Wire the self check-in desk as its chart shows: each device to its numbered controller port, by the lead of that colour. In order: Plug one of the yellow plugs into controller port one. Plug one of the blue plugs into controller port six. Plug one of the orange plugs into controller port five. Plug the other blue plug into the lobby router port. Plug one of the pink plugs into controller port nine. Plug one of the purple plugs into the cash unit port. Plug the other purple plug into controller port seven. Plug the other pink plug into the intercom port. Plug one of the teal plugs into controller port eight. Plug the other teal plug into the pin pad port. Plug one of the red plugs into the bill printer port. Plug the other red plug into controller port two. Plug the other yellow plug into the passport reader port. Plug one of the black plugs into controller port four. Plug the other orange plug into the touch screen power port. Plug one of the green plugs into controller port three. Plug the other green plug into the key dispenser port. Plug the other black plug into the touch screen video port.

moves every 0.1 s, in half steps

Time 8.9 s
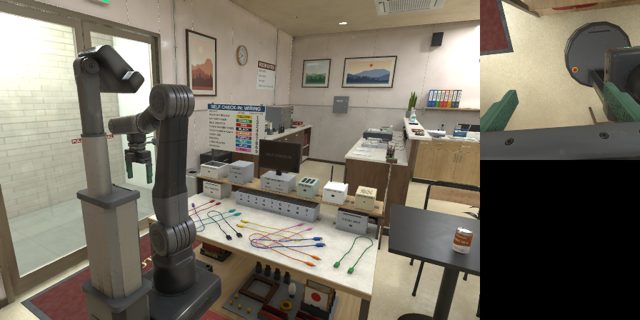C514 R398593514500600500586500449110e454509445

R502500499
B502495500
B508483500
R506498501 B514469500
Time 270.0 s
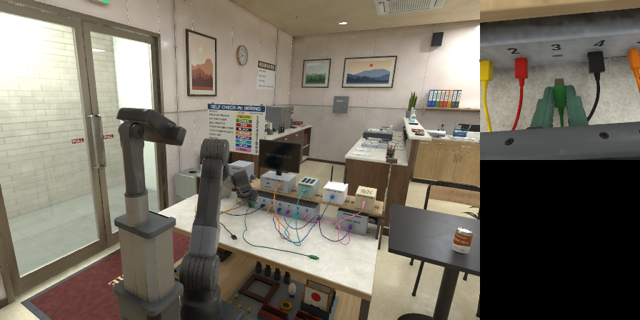C514 R522657600527584548587500451015e479557499

hold
hold
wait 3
R498498497
R498496497
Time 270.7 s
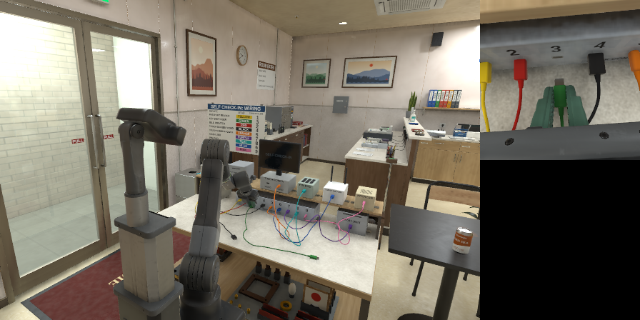C514 R522657600527584548587500451015e479557500

hold
hold
hold
R507498508
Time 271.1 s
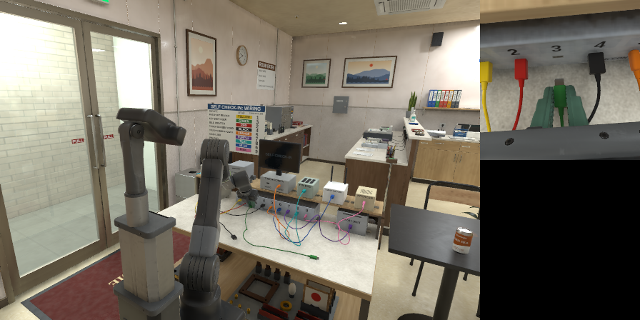C514 R522656600527584548587500451015e479557500

R513498518
R516498523
R515496521
R513496518
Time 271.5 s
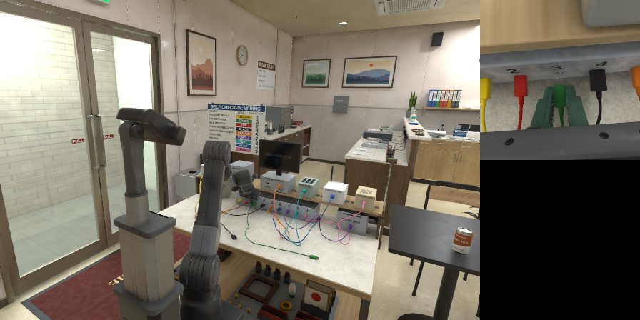C514 R525656605527584548587500451015e481559503

R510498517
R511500519
R513504518
R511504515
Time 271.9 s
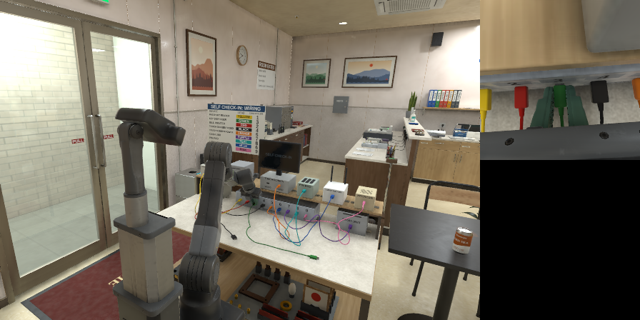C514 R527656608526584548587500451015e482561506

hold
hold
R500502500
R499500494
hold
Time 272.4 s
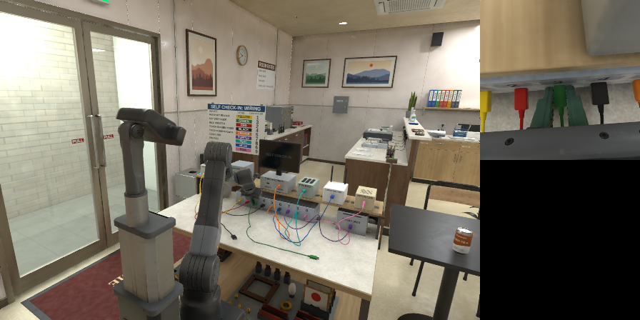C514 R527656608527583548587500451015e482561506

R499498494
hold
hold
R499498494500502500512
hold
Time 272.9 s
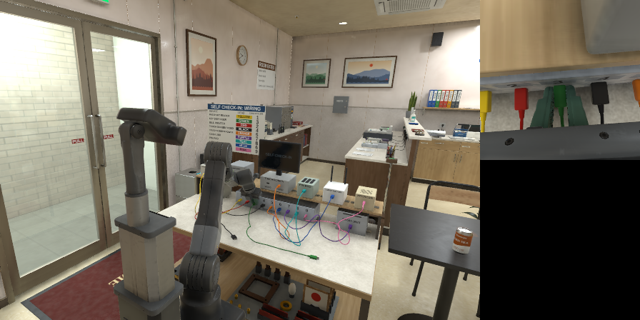C514 R527656608527583548587500451015e482561506

hold
R499498494498500501500
hold
hold
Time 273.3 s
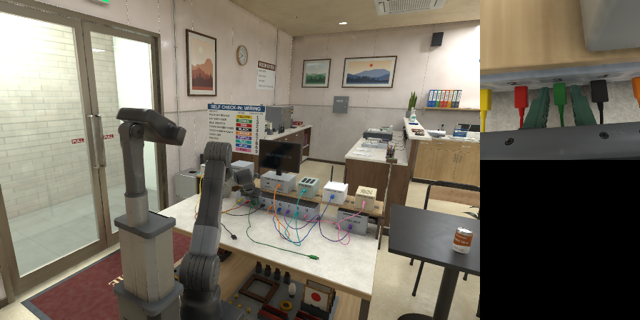C514 R526656608527584548587500451027e482561505

R496488489
R486468471
R479448452500502500500
R480440438502504499500
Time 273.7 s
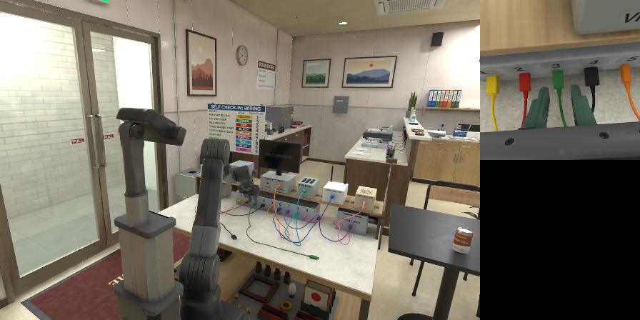C514 R523648601528584548587500450027e480557499

R490444427502510499500
R506452415500520500500
R524462407500528500500
R537472402502532499500
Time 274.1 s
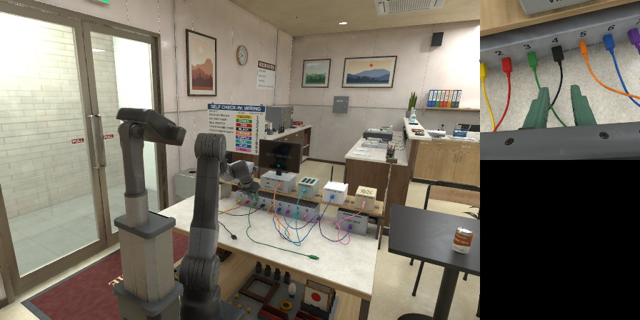C514 R526639582535583543577500437027e477549482

R545480399502536496500
R548484400501536497500
R549488402501536497500
R550492403501538497500
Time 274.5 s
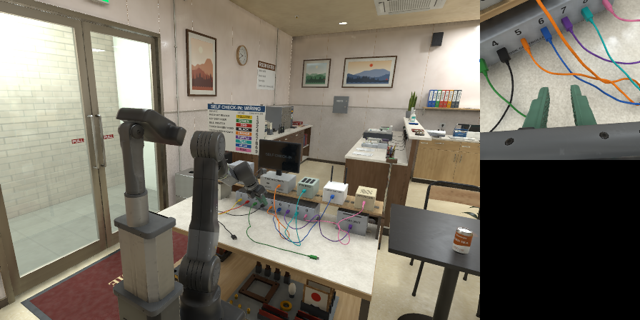C514 R536636561547582533558500418027e476545469

R551496405501538497500
R552500407501538497500
R550504408501538497500
R551508410500536496500
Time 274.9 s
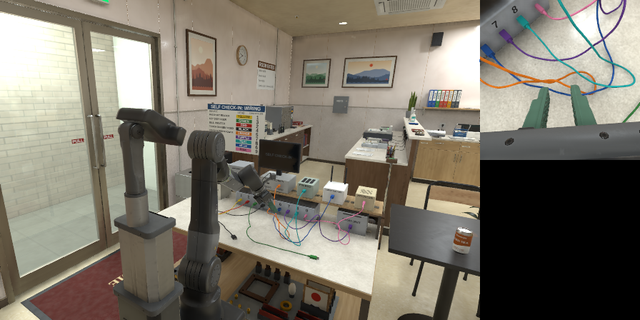C514 R547637541556581520533500406027e476544461

R552512411500536496500
R552516411500538496500
R553520413500538496500
R554522415500538496500
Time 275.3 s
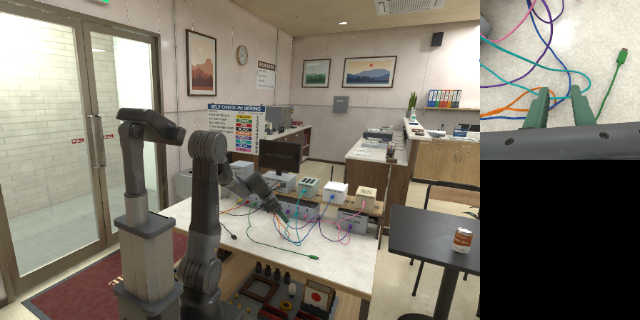C514 R559640522561579504506500400027e477544459

R554526417499536498500
R554530417499536498500
R555534419498538497500
R556536421498538497500
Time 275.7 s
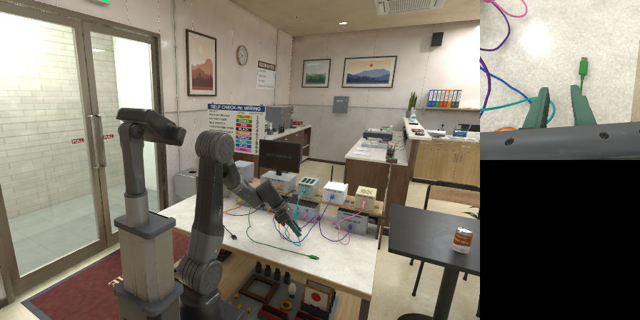C514 R571647504561578486478500402027e483545462

R552536430498534497500
R543532440498528497500
R530522459498520497500
R512510481
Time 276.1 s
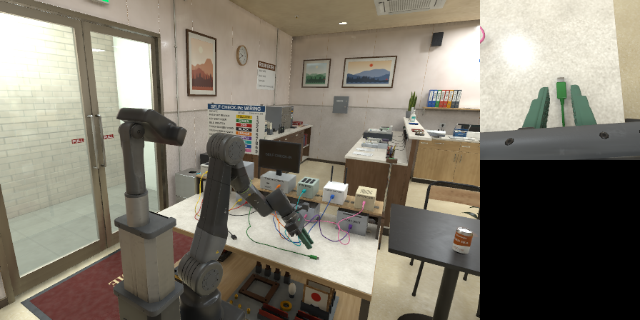C514 R579653493559577474461499408027e491547467

hold
hold
R500498500
R505508497
R513524495
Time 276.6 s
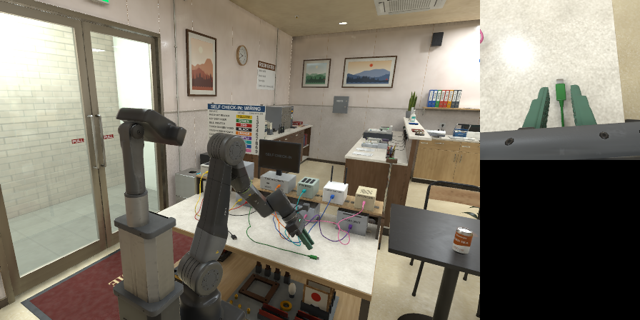C514 R579654493559576474461499408027e492547468

R515536494
R513536495502500499500
R507534496
R503530498
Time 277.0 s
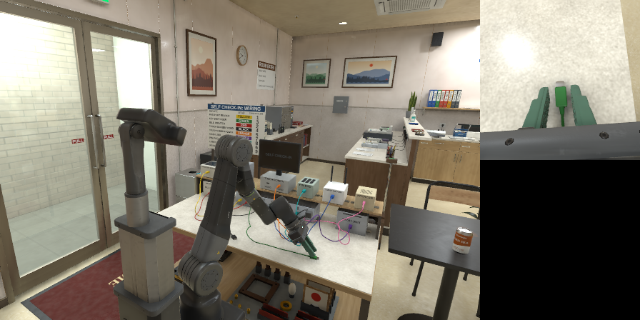C514 R582662492559576475461500408027e498549472

R499522498
hold
hold
hold
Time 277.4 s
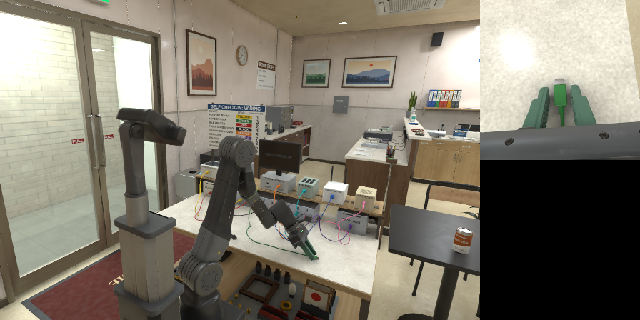C514 R582665492559576475461500408027e500550473

R499500498501500502473
hold
hold
hold
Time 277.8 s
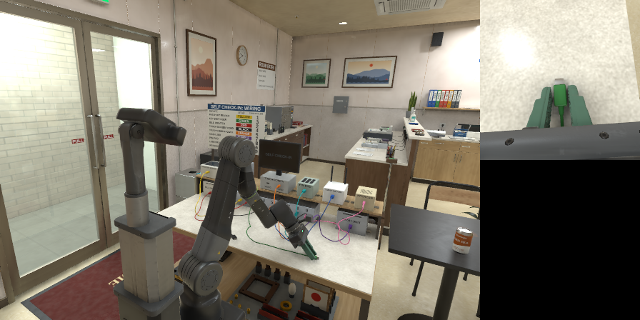C514 R582665491559577475461500408015e500550473

hold
hold
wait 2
R498468501
R495436503499496498500
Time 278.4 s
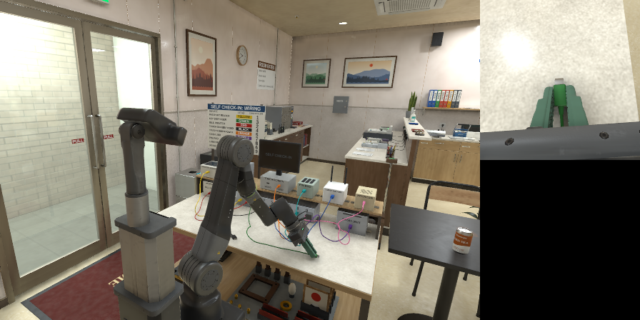C514 R582660492559577475461500408015e499550472

R479416512499490498500
R460416523500482500500
R440432535500474500500
R428452543500468500500
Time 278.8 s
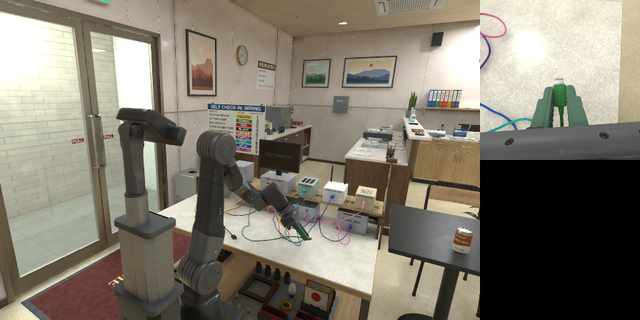C514 R573644498563576484476500403015e484545461

R422464548500464500500
R420468549501462502500
R420470549501462502500
R420470549501462502500
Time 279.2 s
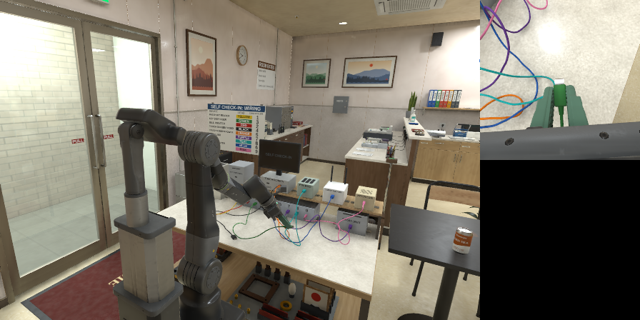C514 R555637508564576502504500400015e472543448

R418470550500462500500
R418470550498462501500
R418470550499462503500
R419470552501462502500
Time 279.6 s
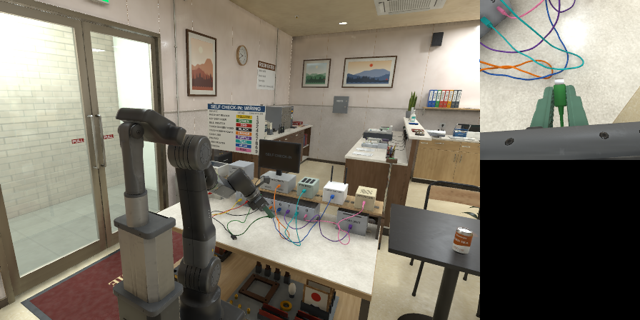C514 R537631519561577520531500405015e467543436

R419472559501464502500
R419474568501464502500
R428480579501468502500
R437484590500472500500
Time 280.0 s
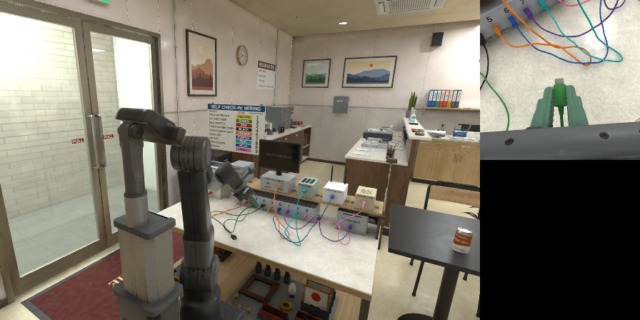C514 R521625534554577534553500415015e469544432

R445492600500476500500
R451494603501480502500
R454496604501482502500
R454494604500480500500
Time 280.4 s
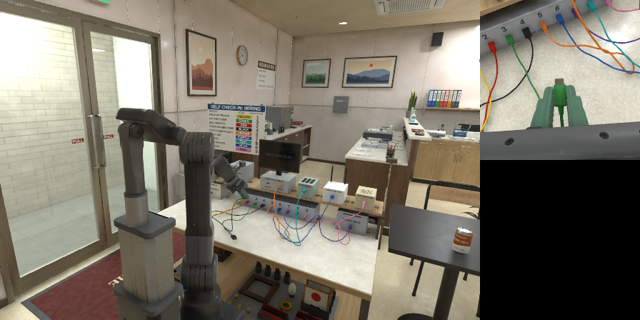C514 R510624556549577542566499424015e471543446

R453494602500480500500
R454494599501482502500
R454494599503482501500
R454494599503480501500
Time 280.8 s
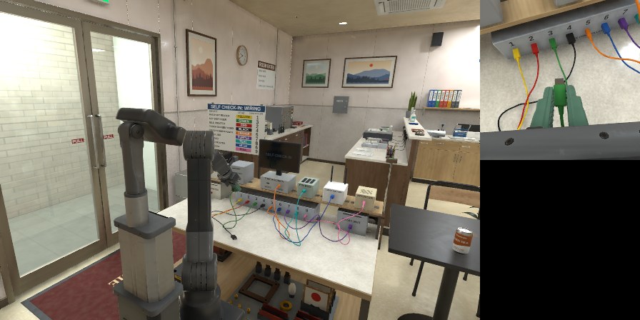C514 R500623577542577548575500434015e470544463

R454494599500480500500
R454494599500480500500
R456494598503482501500
R461494595503482501500
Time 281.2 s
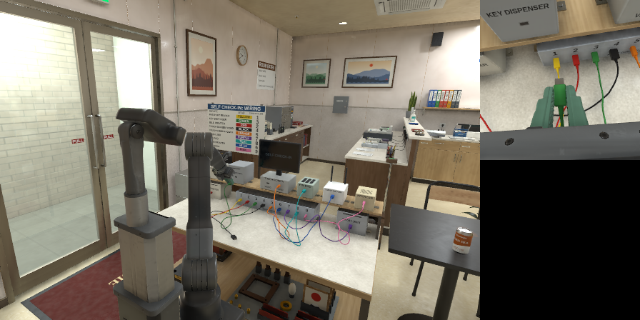C514 R490622599535577554584500445015e467548479

R479496587500486500500
R497498578500492500500
R514500564
R520500546503498501500
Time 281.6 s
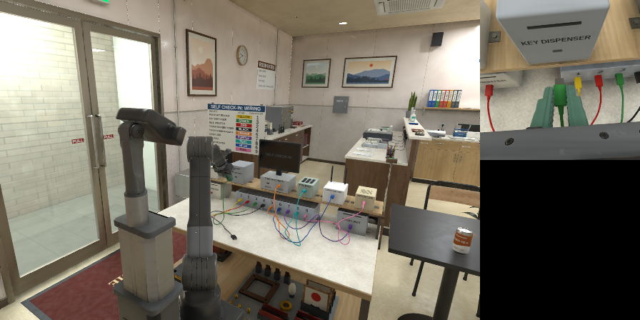C514 R490622615532577555587500450015e466554493

R516500523
hold
hold
hold
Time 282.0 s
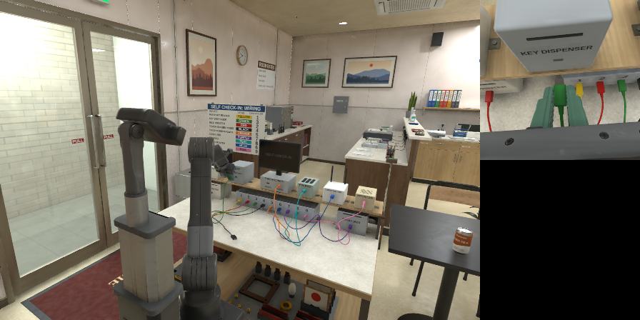C514 R491622617532577556587500450015e467555496

R507498508
R512496516
R514498520
R516498519500500500500
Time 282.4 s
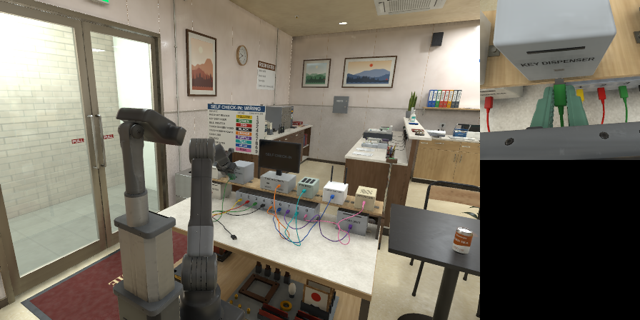C514 R493622621532577556587500450015e467556499

R515498517
R511496515
R509500516
R510502517
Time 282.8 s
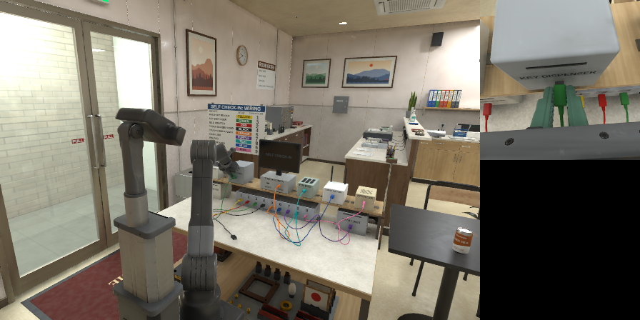C514 R495622624531577555587500451015e468558503

R511502515
hold
hold
R502500499
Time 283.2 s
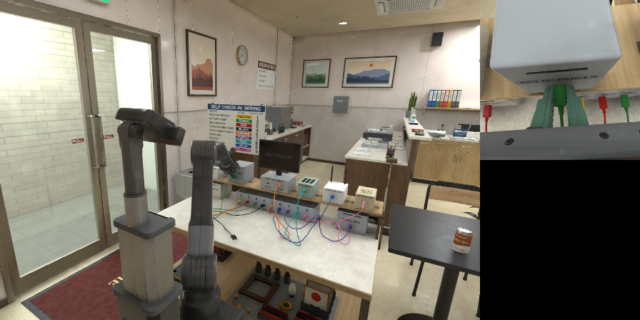C514 R496622625531577555587500451015e468559504

R499498494
hold
hold
R499498494500500500516
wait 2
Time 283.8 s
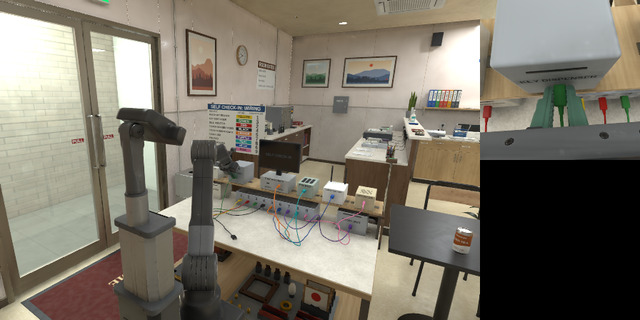C514 R496622625532576556587500451015e468559503

hold
hold
hold
R499494494
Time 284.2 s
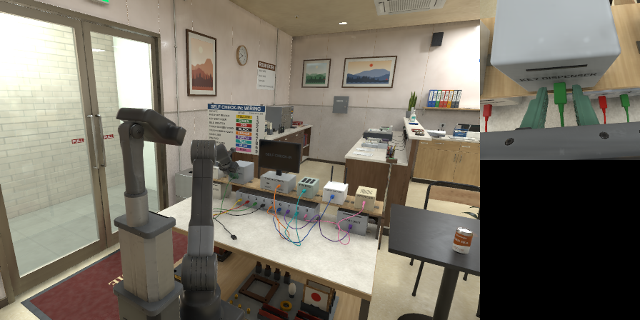C514 R496622625532577556587500451031e468558503

R488482472
R476470447500504500500
R472470424500514500500
R476482416500522500500
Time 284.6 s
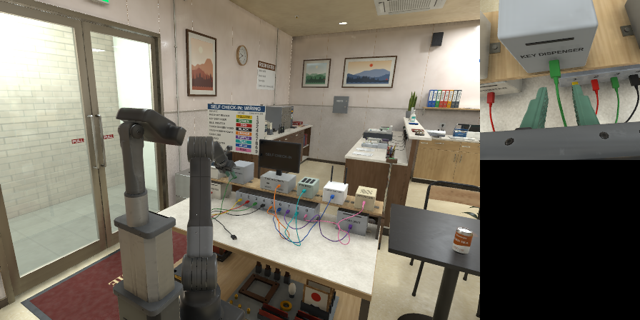C514 R491617613535576554584500445031e466554493

R488500424500530500500
R500514433498536501500
R505522441497538499500
R508522442499538498500
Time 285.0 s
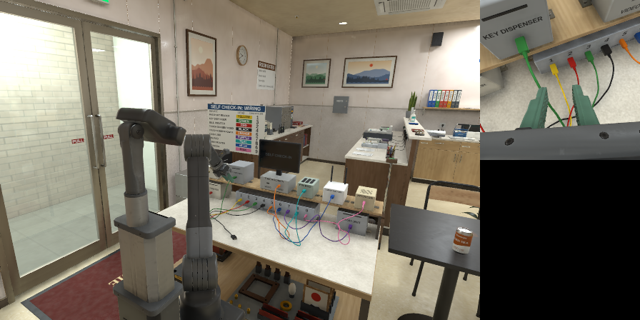C514 R490620599548577542567500425031e464551486

R506522443500538500500
R506522443500538500500
R506522443500538500500
R506522443500538500500
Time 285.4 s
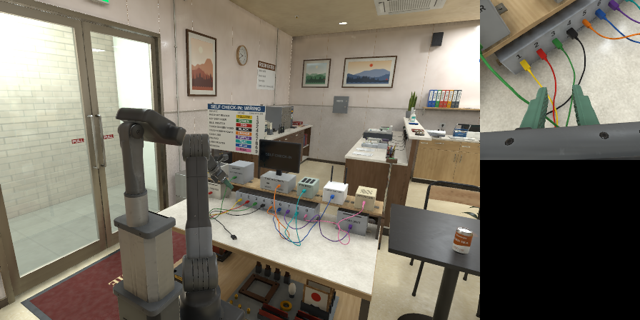C514 R491625587558577528543500410031e463550485

R506522443500538500500
R506522443500538500500
R505522446498538501500
R505522446498538501500
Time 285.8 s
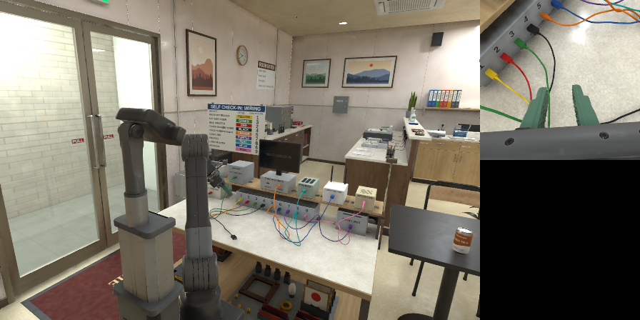C514 R492630575563577510515500401031e462550485

R505524446500538500500
R505522446499538498500
R506522448499538498500
R505522449500538500500
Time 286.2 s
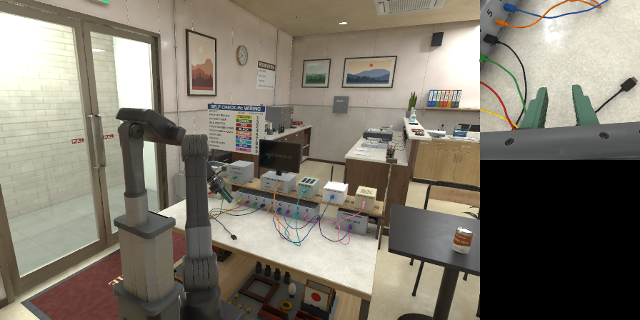C514 R493636564564576492487500401031e462551487

R505522449500538500500
R506522450498538501500
R506522450498538501500
R506522450500538500500
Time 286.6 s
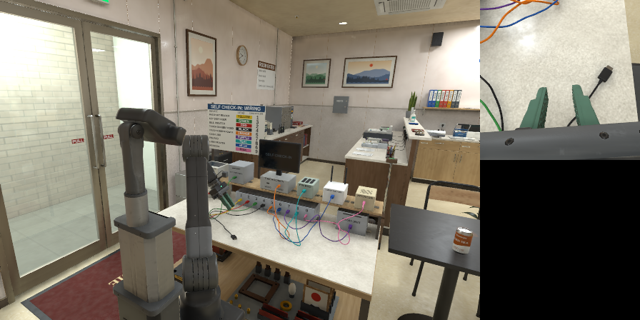C514 R494641554559576474460500409031e462552489

R504522451500538500500
R505522453500538500500
R506522455500538500500
R506522455500538500500
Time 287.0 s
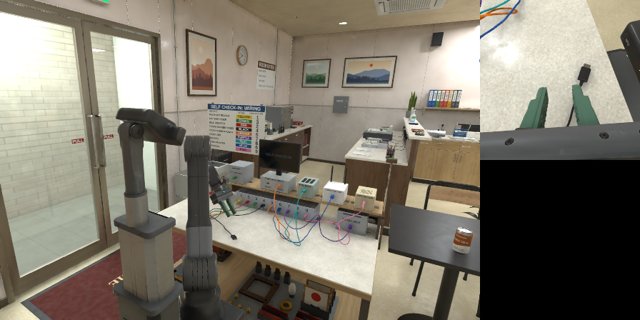C514 R495646544549576458435500424031e464552490

R504520456500538500500
R504520456500538500500
R505522458500538500500
R504522460500536500500
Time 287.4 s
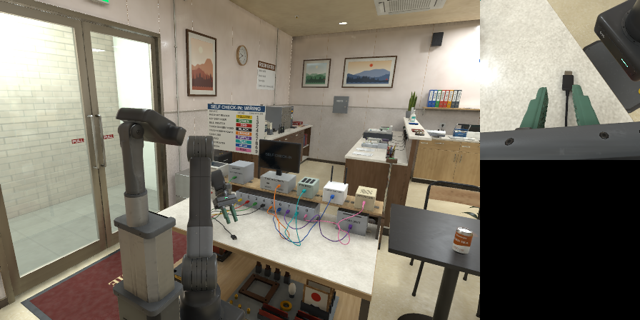C514 R496651535535576446416500445031e466553492

R504518467500530500500
R502512476500522500500
R501506486
hold
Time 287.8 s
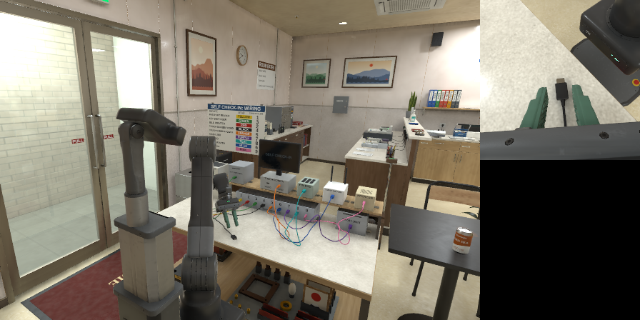C514 R497653531528576442410500457031e468553492

R499498498501500502500
hold
hold
R505516488500498500500
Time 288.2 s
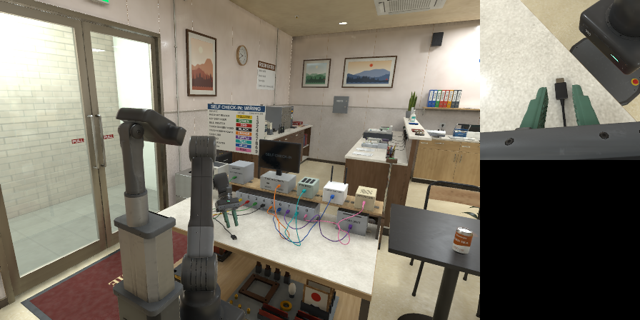C514 R497653531528577442410500457031e469553492

R509532481500496500500
R508538482500496500500
R506538487500496500500
R504534491
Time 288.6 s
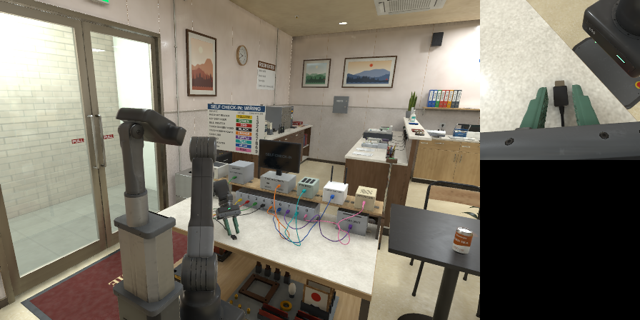C514 R498662527529576442411499454031e469554494

R501528495
R501516497
hold
hold
R500500500500500500469
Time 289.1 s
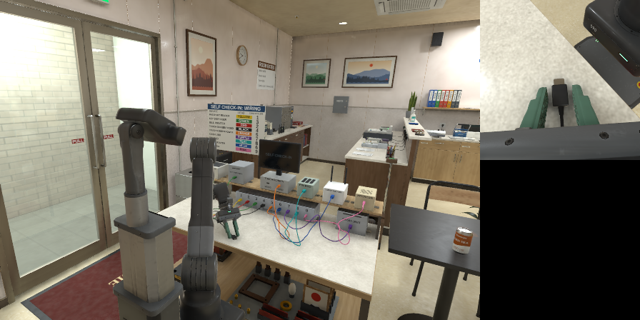C514 R498665527529576442411500454031e468555497

hold
hold
hold
hold
hold
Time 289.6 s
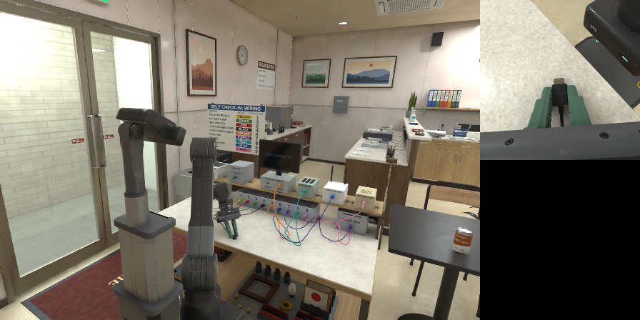C514 R498665527530576442411500454019e468555497

R501468497
R502436499501496502500
R507420500503486501500
R513424502500476500500
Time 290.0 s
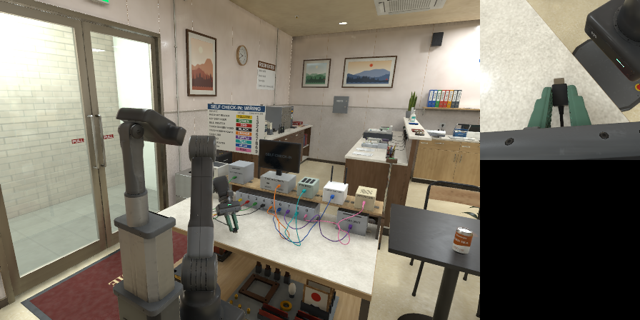C514 R499654527532577445413500450019e469551489

R516448504499470498500
R518476508499466498500
R519490509500462500500
R518490508500462500500
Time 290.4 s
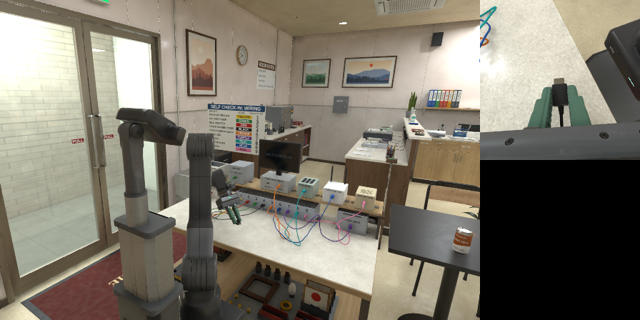C514 R503646529545577454429500430019e468549482

R518490508500462500500
R518492508500462500500
R518492508500462500500
R518490508500462500500
